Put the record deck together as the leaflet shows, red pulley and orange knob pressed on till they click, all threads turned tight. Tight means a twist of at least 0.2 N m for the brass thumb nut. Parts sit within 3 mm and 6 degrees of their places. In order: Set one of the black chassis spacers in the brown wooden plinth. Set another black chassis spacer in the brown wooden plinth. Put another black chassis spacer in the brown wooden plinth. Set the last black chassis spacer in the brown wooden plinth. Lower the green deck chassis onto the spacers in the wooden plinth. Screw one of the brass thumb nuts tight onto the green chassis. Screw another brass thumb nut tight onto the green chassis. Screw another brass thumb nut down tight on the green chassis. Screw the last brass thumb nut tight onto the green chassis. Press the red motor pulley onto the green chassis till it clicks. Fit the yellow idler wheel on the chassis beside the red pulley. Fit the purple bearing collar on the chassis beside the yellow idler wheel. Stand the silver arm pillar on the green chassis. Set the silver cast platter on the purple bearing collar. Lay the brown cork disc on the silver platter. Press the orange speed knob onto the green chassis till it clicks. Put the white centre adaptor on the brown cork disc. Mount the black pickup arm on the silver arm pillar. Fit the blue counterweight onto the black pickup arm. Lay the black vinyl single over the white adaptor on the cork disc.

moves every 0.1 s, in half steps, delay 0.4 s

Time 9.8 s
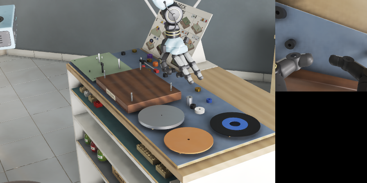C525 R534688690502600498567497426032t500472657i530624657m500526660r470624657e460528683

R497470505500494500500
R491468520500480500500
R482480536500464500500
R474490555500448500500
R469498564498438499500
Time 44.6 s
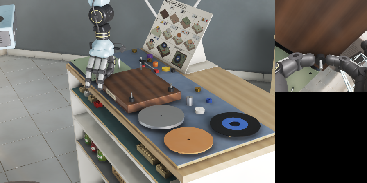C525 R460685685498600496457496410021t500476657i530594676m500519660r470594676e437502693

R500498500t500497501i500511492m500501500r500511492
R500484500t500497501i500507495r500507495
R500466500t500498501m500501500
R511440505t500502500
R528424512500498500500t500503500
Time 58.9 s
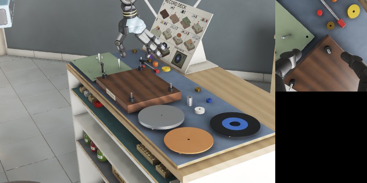C525 R493668709508599507593495463089t500443676i530625657m500556678r470624657e448490685

R448502525517534483500t500486500m500511500
R449500523515534482500m500511500
R450500526514534480500t500490500m500511500
R450502526514534480500m500508500
R450502526512534479500t500494500
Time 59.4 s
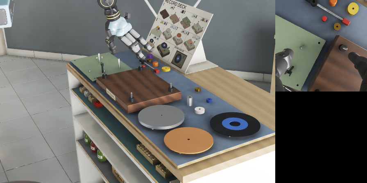C525 R480668715524595519576494435128t500424676i530625657m500575678r470624657e450489677

R450502526511534478500
R452500527508532479500
R455502525507530480500
R462502522504528481500
R467502519503524482500e489546568
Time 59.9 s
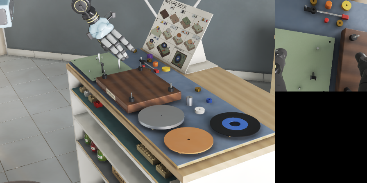C525 R467668722546587519550492414152t500409676i530625657m500591678r470624657e454496680

R470502518502520484500e490542559
R474506513502518487500
R480510511501514488500
R485514511500510493500
R490518507499508494500
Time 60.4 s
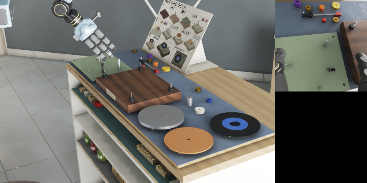C525 R457668727563577508524491403152t500407676i530625657m500591678r470624657e452507698

R495520504
R497520500
R498516499
R500510500
R500506500
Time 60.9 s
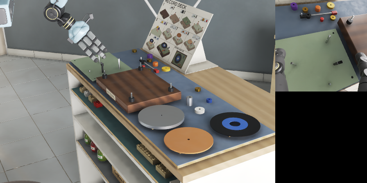C525 R452671730570571501511490401152t500407676i530625657m500591678r470624657e450517709

hold
hold
hold
R500504500
R497510500
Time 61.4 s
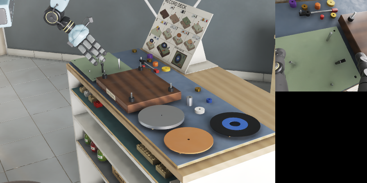C525 R451675730571571500511489401152t500407676i530625657m500591678r470624657e450521711

R497520500502500501500
R499526502
R500530500
R498530499
R500522500
R500514500
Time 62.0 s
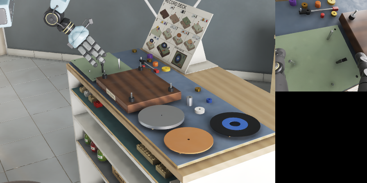C525 R451677730570571500511490401152t500407676i530625657m500591678r470624657e451523711

R501506498503500500500
hold
R500500500500500500500
Rt500502500m500498500
Rt500505500m500494500
